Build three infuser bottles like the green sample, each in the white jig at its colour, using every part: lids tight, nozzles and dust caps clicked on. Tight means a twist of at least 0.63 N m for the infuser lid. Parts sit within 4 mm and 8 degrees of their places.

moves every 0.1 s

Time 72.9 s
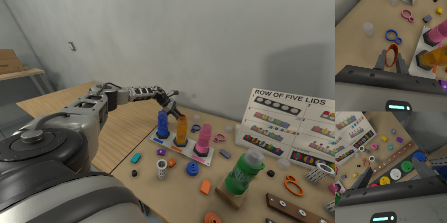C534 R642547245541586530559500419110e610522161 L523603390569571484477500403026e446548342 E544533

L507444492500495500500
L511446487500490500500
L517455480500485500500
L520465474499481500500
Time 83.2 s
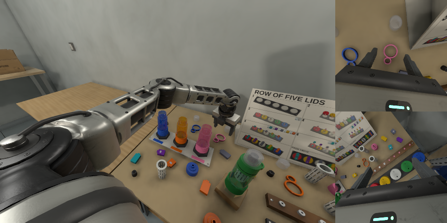C534 R642547245541586530559500419110e610522161 L577609366521597516562500421074e497541338 E544533

L503522499
L500509500500500500500
hold
hold
hold
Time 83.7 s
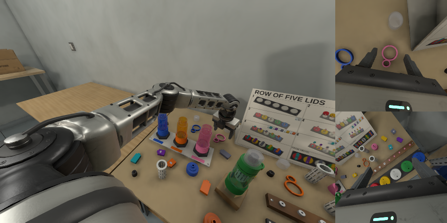C534 R642547245541586530559500419110e610522161 L578613366520597516562500422074e499544337 E544533

hold
hold
L499508500
L499516500
L499519500
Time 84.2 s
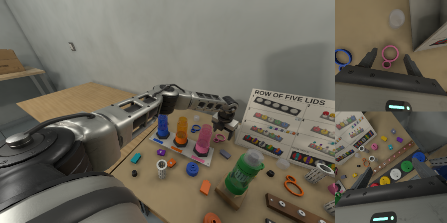C534 R642547245541586530559500419110e610522161 L578617366520597516562500422074e499546336 E544533

L500516500500501500500
L500510500
hold
hold
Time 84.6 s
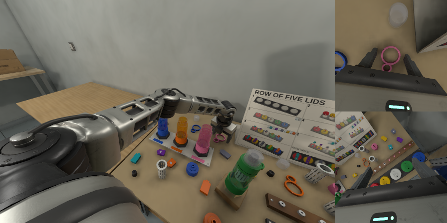C534 R642547245541586530559500419110e610522161 L578621366520597516562500421074e500549335 E544533

L500500500500500500460
L499500500500500500460
L500500500500500500460
L500500500500500500490
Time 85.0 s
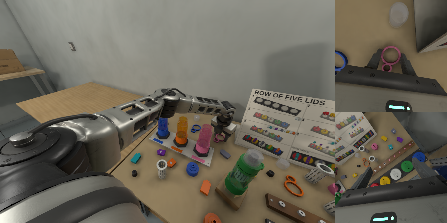C534 R642547245541586530559500419110e610522161 L577621366520597516562500421050e500548336 E544533

L500500500500500500490
L500500500500500500490
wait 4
L494488503500507500500
L486476506500516500500e478483512
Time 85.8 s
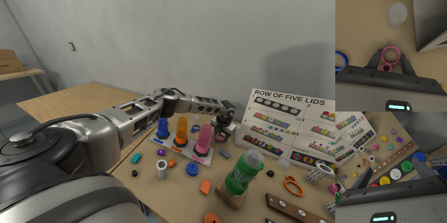C534 R642547245541586530559500419110e610522161 L576619366521597515558500419050e498547337 E544533

L474469511500528500500
L465470513500539501500
L462470513500544500500
L464469510499544500500
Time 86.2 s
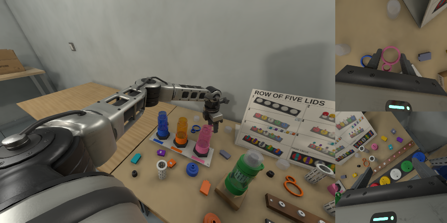C534 R642548245541586530559500419110e610522160 L563606371526597503509501400050e483541343 E544533

L467468505499544500500
L470468500500545500500
L473469493500545501500
L477469487500545501500
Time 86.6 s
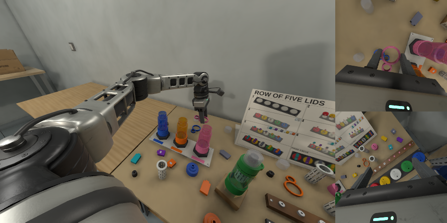C534 R642548245541586530559500419110e610522161 L549593371522597486445501417050e474537345 E544533

L482468480500545500500
L487469472500545501500
L493470464500545501500
L498471458499545501500
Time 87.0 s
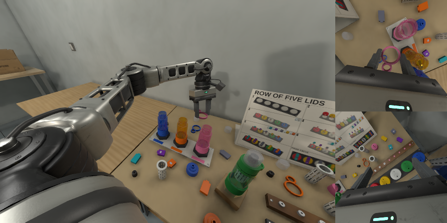C534 R642548245541586530559500419110e610522161 L544579359508597476405501470050e473532345 E544533

L500478455499544501500
L500487458500541501500e511491497
L500503470500530500500
L500515483499517500500
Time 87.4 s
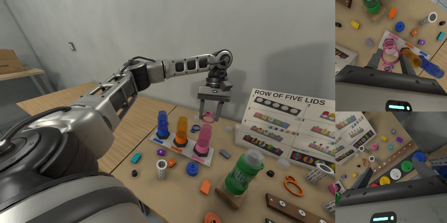C534 R642547245541586530559500419110e610522161 L543573343493597476404500527050e476529344 E544533

L500514493499507500500
hold
hold
hold
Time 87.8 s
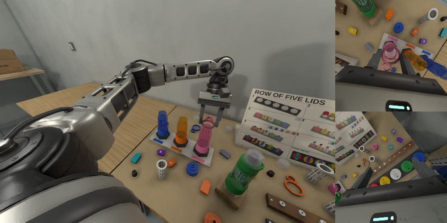C534 R642547245541586530559500419110e610522161 L543576341492597475406500533050e477530344 E544533

hold
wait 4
L500504500
L499508500
L499508500
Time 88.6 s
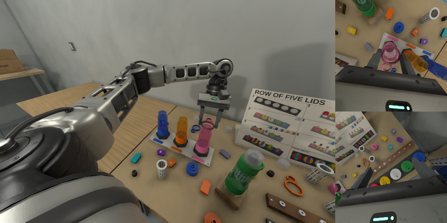C534 R642547245541586530559500419110e610522161 L543578341492597475406500533050e477531344 E544533

L500506500
L500506500
L500506500
hold
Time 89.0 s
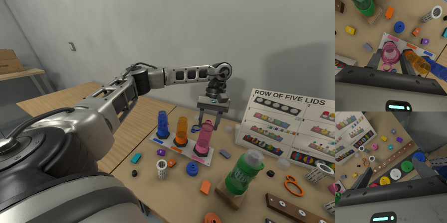C534 R642547245541586530559500419110e610522161 L543581341492597475406500533050e477532344 E544533

hold
hold
L500510500
L500518500
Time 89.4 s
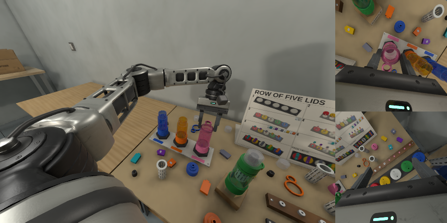C534 R642547245541586530559500419110e610522161 L543584341492597475406500533050e476533344 E544533

L500514500
L500504500500500500518
hold
hold
hold
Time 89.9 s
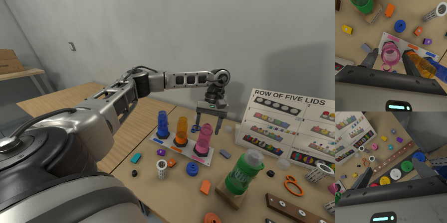C534 R642547245541586530559500419110e610522161 L543586341492597475406500533068e476535344 E544533

hold
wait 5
L500483501
L502467502500498500500
L513459506500487500500
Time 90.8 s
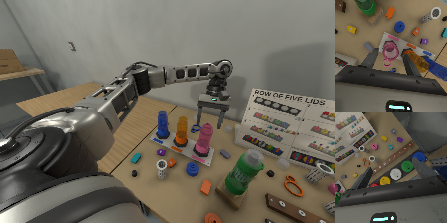C534 R642547245541586530559500419110e610522161 L544577342493597475404500530068e477532344 E544533

L526464512500475500506
L538485519500465500500
L544508523500457500500
L543524526500454500500
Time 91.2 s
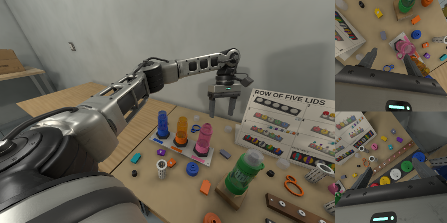C534 R642547245541586530559500419110e610522161 L561573350507596474403500474074e488529341 E544533

L538530527501454500500e523509492
L527532528501453500500e514509496
L516532530501453500500
L502532532501453499500
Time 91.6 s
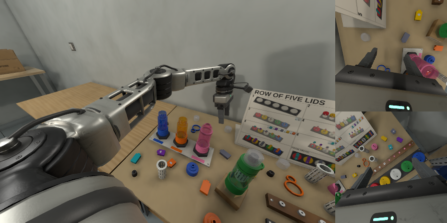C534 R642547245541586530559500419110e610522161 L571586363521597485443499418074e495533339 E544533

L490532533501453499500
L476532534501453500500
L467532533500454500500
L462533533500455499500
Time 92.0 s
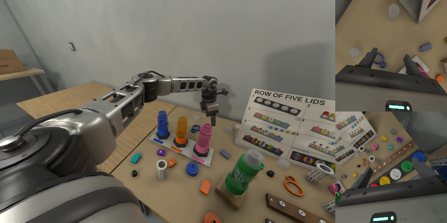C534 R642547245541586530559500419110e610522161 L559600377525597503511500401074e483538343 E544533

L462534531500457500500
L471532523500467500500
L483527514500480500500
L492515507500491500500
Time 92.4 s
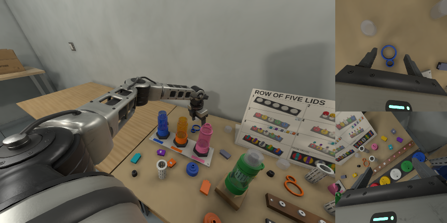C534 R642547245541586530559500419110e610522161 L548613386522597513551500414074e475542344 E544533

hold
hold
hold
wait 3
L500508500
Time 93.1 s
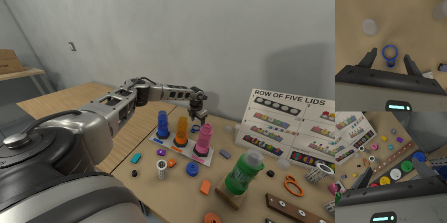C534 R642547245541586530559500419110e610522161 L548613386522597513551500414074e475543344 E544533

L499516500
L499519500
L499516500
L499510500
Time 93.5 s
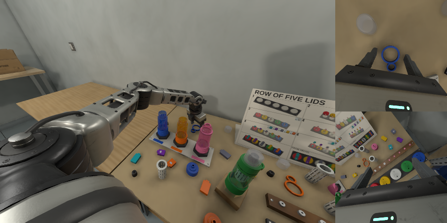C534 R642547245541586530559500419110e610522161 L548620386522597513551500414074e476546344 E544533

hold
hold
L500500499500500500460
L500500500500500500460
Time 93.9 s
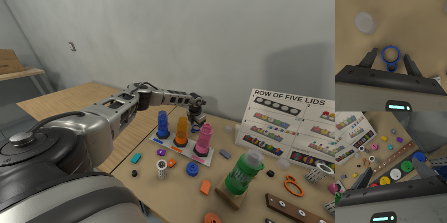C534 R642547245541586530559500419110e610522161 L548621386522597513551500414059e476547344 E544533

L500500500500500500460
L500500500500500500490
L500500500500500500490
L500499500500500500490
hold
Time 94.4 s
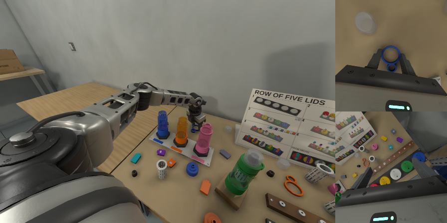C534 R642547245541586530559500419110e610522161 L548621386522597513551500414049e476547344 E544533

L500500500
hold
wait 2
L496488498500507500500
L490475496500516500500
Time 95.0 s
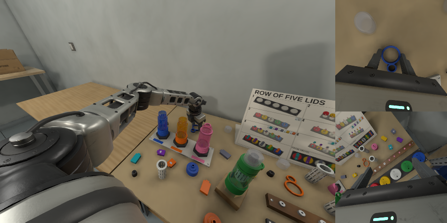C534 R642547245541587530559500419110e610522161 L547619386523597512547500412049e475546344 E544533

L482468493500528500500
L477468490500539500500
L474467489500544500500
L472466489500545500500e477486501
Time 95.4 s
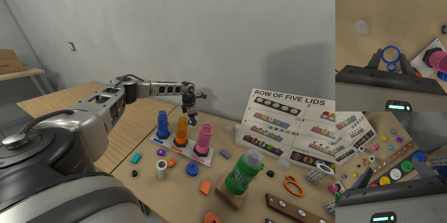C534 R642547245541586530559500419110e610522161 L538605382526597500496501400049e462541345 E544533

L472466489499546500500
L472467488499546501500
L471467489500545501500
L470466490500545501500
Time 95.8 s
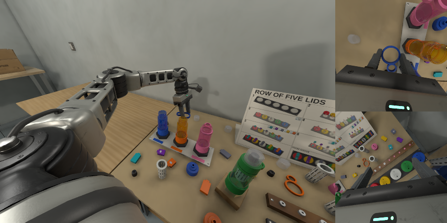C534 R642547245541586530559500419110e610522161 L525590377520597484434501425049e455535345 E544533

L470466489499545501500
L470467490499545501500
L470467491499545500500
L469467491500545501500
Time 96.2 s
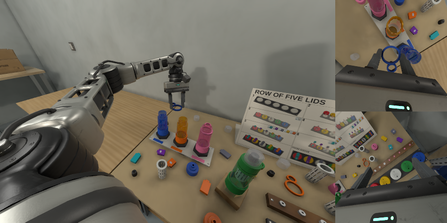C534 R642547245541586530559500419110e610522161 L512575373505597475401501483049e452531344 E544533

L469471491500546501500e493487498
L470477492500545501500e489485496
L471495494500542501500e486491496
L475513495499537501500
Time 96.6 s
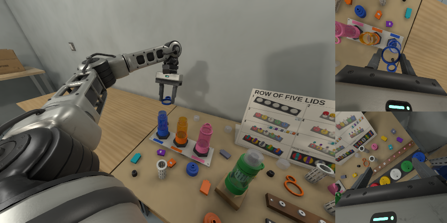C534 R642547245541586530559500419110e610522161 L499567369488597478412500548049e446526342 E544533

L485524497499523500500
L494527499500509500500
L499517500
L500506500500501500500
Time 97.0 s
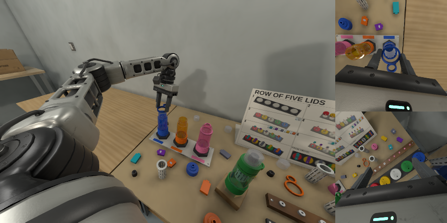C534 R642547245541586530559500419110e610522161 L495576368483597481425500566049e443530342 E544533

hold
hold
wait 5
L500504499500499500500
L500507498
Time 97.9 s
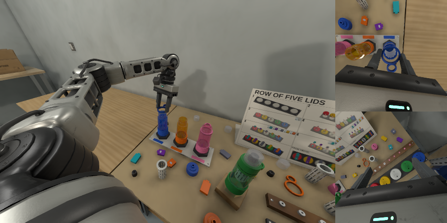C534 R642547245541586530559500419110e610522161 L495577368483597481425500566049e443530342 E544533

L499508499
L499506500
L500506500
L501505500
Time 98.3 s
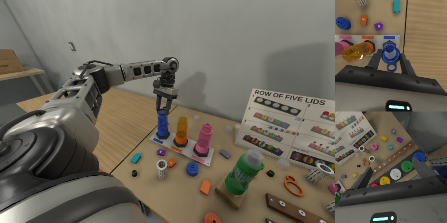C534 R642547245541586530559500419110e610522161 L495580368483597481425500566049e442531342 E544533

L500503500
L500501500
hold
hold
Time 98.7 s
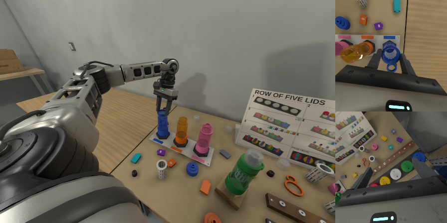C534 R642547245541586530559500419110e610522161 L495581368483597481425500566049e442531342 E544533

L500509500
L500518500
L500514500
L500504500500500500520
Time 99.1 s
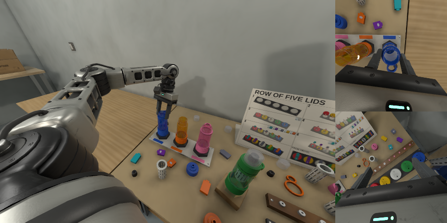C534 R642547245541586530559500419110e610522161 L495586368483597481425500566049e442533342 E544533

hold
hold
L500500500
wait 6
L499485498
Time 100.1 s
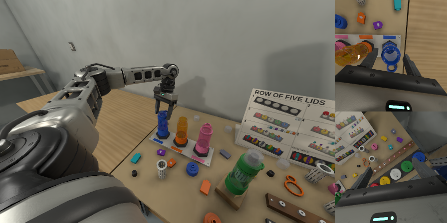C534 R642547245541586530559500419110e610522161 L495585367483597480425500566069e442533342 E544533

L496472492499498501500
L486481473497493502500
L476498453495489504493
L476508443494486505500
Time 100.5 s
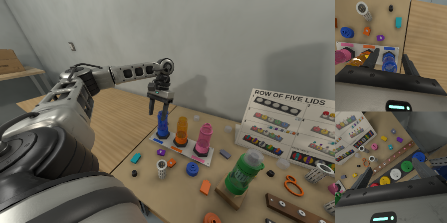C534 R642547245541586530559500419110e610522161 L488579353482595474417500556062e434532339 E544533

L483512439493485505500
L496513438492485504500
L509514438491485503500e494502496
L521515441491486503500e506499503
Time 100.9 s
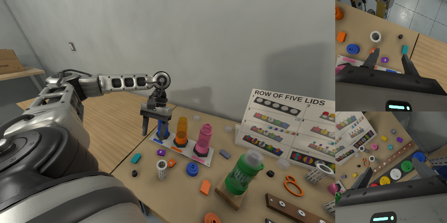C534 R642548245541586530559500419110e610523161 L489586327484590460407500537062e426535334 E544533

L526516447492487503500
L522518461494490502500
L514519475496493501500
L507513488
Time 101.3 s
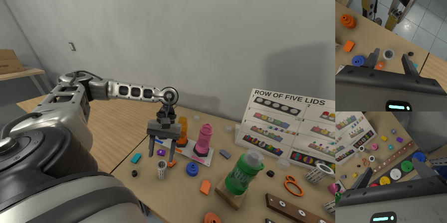C534 R642547245541586530559500419110e610522161 L496593312487587452403499524062e432536337 E544533

L503505496
hold
hold
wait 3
L500508500
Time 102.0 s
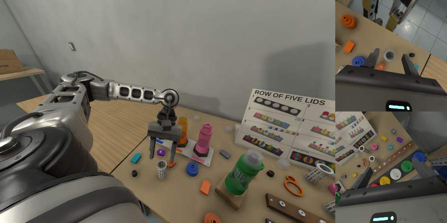C534 R642547245541586530559500419110e610522161 L497593311488587452403500524062e432536338 E544533

L500516500
L499519500
L499517500
L500510499
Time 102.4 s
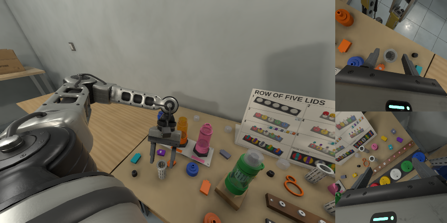C534 R642547245541586530559500419110e610522161 L497600311488586451403500524062e433538338 E544533

hold
hold
L500499500500500500473
hold
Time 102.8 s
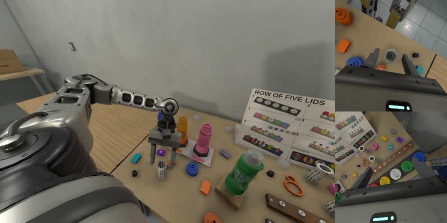C534 R642547245541586530559500419110e610522161 L497601311488587451403500524050e433539338 E544533

hold
hold
hold
L500500500500500499494
hold
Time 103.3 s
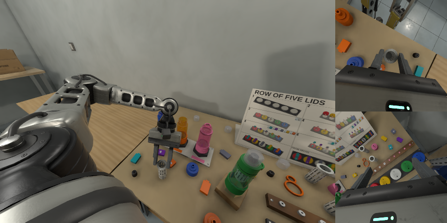C534 R642547245541586530559500419110e610522161 L497601311488587452403500524039e433538338 E544533

L500500500500500500500
hold
L500498500
L499483501
L499467504500498500500
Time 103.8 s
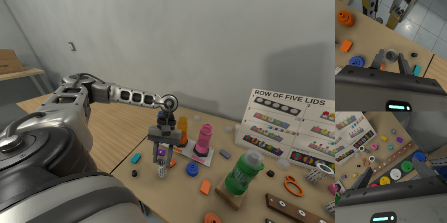C534 R642547245541586530559500419110e610522161 L497596312488587452403500524039e432538338 E544533

L499457517500491500500
L498453531500484501500
L497455541499479501500
L496459547499476500500
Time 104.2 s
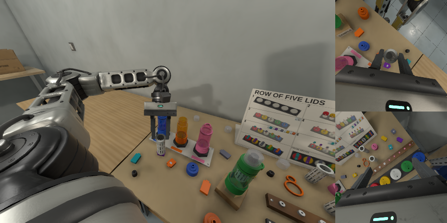C534 R642547245541586530559500419110e610522161 L496576326501586450400500498039e426535335 E544533

L496462550500474500500
L496463551500473500500
L496464553500473500500e502492500
L496466554501473501500e508489504
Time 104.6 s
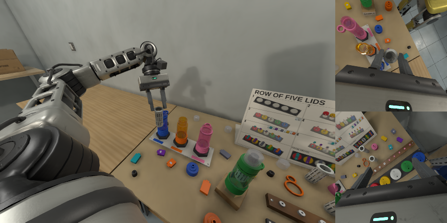C534 R642547245541586530559500419110e610522161 L493560349521586454409500459039e425532333 E544533

L497470556501472501500e510490505
L497478555500472500500e512491506
L497497541500479500500
L498514525501488501500
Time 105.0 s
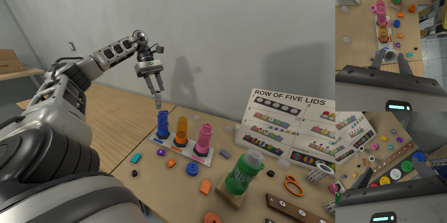C534 R642547245541586530559500419110e610522161 L492554368535586464428500430039e429529335 E544533

L499514511501495501500
L500506504
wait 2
L500500500
hold
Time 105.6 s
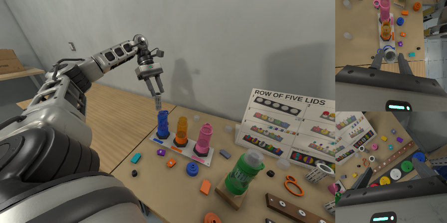C534 R642547245541586530559500419110e610522161 L492556370536587465430500428039e429530336 E544533

hold
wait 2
L510502494
L517504489
L513505491
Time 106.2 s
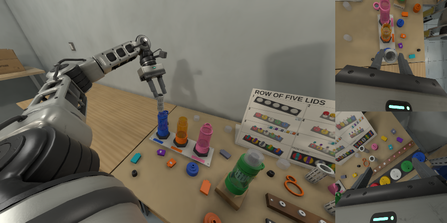C534 R642547245541586530559500419110e610522161 L495557368535587465430500428039e429530336 E544533

L505507497
L500509500
L499512500
L500520500
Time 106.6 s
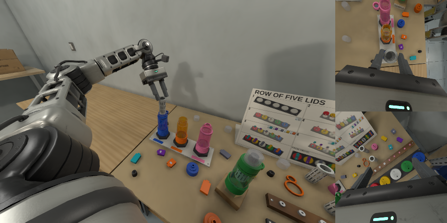C534 R642547245541586530559500419110e610522161 L497561367536587465430500428039e429531336 E544533

L500528500
L499532501500499500500
L499531500
L500525500
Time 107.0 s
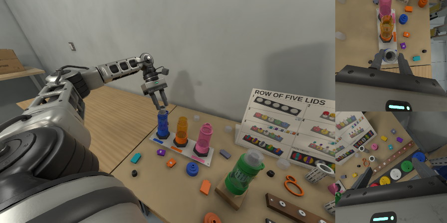C534 R642547245541586530559500419110e610522161 L497574367536587465431500428039e427534335 E544533

L500516500
L500508500
hold
hold
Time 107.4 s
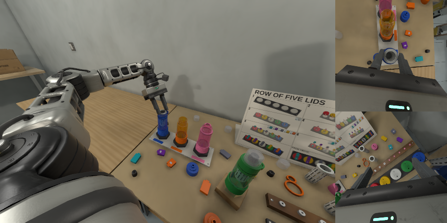C534 R642547245541586530559500419110e610522161 L497579367536587465431500428039e426535335 E544533

hold
L500499500500500500518
hold
L500500500
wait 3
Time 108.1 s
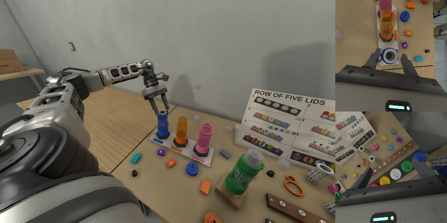C534 R642547245541586530559500419110e610522161 L497579367536587465431500428057e426535335 E544533

hold
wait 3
L501485499500498500500
L504473496501493501500
L511485487503478504500
